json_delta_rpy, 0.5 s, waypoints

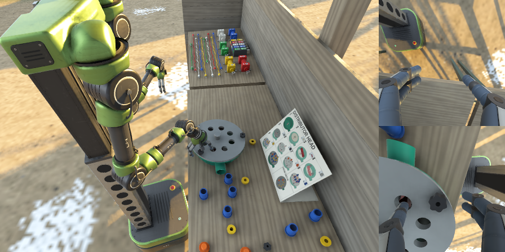R 360 -59 938, -2 0 -100, -100 -3 2, 104, tips 0 -75 146, 12 47 147, -12 46 147. L 263 490 1038, 0 0 -100, 22 98 0, 79, tips 0 49 145, 12 -47 147, -12 -48 147. Base. Camera 181 -748 1888, 13 68 -72, 96 -26 -7

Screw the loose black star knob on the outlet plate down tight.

{"right": {"position": {"x": 5.5, "y": -2.4, "z": 1.2}, "rotation": {"roll": -0.1, "pitch": -1.2, "yaw": 16.7}, "grip": 0.57, "thumb": {"thumb_x": 0.0, "thumb_y": 13.3, "thumb_z": 2.1}, "index": {"index_x": 0.0, "index_y": -16.3, "index_z": -1.1}, "middle": {"middle_x": 0.0, "middle_y": -16.6, "middle_z": -1.0}}, "left": {"position": {"x": 0.0, "y": 0.3, "z": -0.2}, "thumb": {"thumb_x": 0.0, "thumb_y": 0.3, "thumb_z": 0.0}, "index": {"index_x": 0.0, "index_y": -0.4, "index_z": 0.0}, "middle": {"middle_x": 0.0, "middle_y": -0.1, "middle_z": 0.2}}, "base": {"forward": 0.0, "left": -0.1, "turn_left": 0.0}}
